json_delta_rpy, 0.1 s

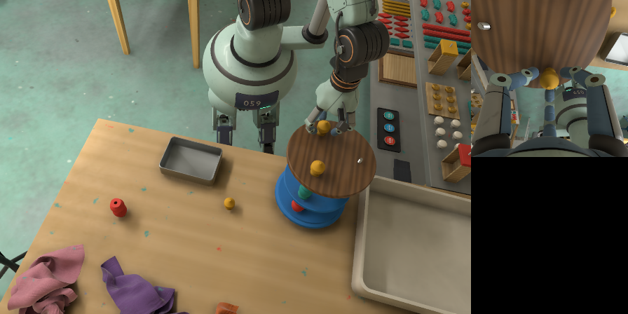R 351 97 284, 0 0 -100, -66 -75 0, 40, tips 0 -28 147, 24 14 147, -24 14 147. Base. Camera 828 -226 962, -51 12 -85, 13 99 6

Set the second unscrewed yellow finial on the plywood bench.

{"arm": {"grip": 0.26, "thumb": {"thumb_x": 0.0, "thumb_y": 2.5, "thumb_z": -0.1}, "index": {"index_x": -3.0, "index_y": -2.0, "index_z": 0.0}, "middle": {"middle_x": 2.5, "middle_y": -1.5, "middle_z": -0.1}}}
